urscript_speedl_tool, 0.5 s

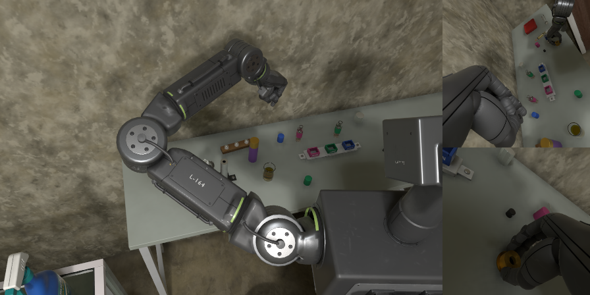R 628 1005 731, 0 100 0, 20 0 98, 20, tips 13 22 104, 20 54 106, 5 56 105, -8 34 55, -18 33 49. L 135 647 679, 0 100 0, -85 0 -53, 0, tips 17 -37 67, 14 -40 105, 5 -37 63, -8 -34 56, -18 -33 50. Base. Camera 1902, 0 78 63, 100 0 0

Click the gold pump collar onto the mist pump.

speedl(in_tool([0.000, 0.000, 0.000, 0.00, 0.00, 0.00]), a=5) # right
rq_move(242) # right
set_thumb([0.000, 0.000, 0.002]) # right
set_index([0.000, -0.002, 0.000]) # right
set_middle([0.000, -0.003, -0.001]) # right
set_ring([0.000, 0.000, -0.003]) # right
set_little([0.001, 0.000, -0.005]) # right
speedl(in_tool([0.000, 0.000, 0.000, 0.00, 0.00, 0.00]), a=5) # left
rq_move(255) # left
set_thumb([0.000, 0.000, 0.000]) # left
set_index([0.000, 0.000, 0.000]) # left
set_middle([0.000, 0.000, 0.000]) # left
set_ring([0.000, 0.000, 0.000]) # left
set_little([0.000, 0.000, 0.000]) # left
set_base([0.000, 0.000, 0.000])
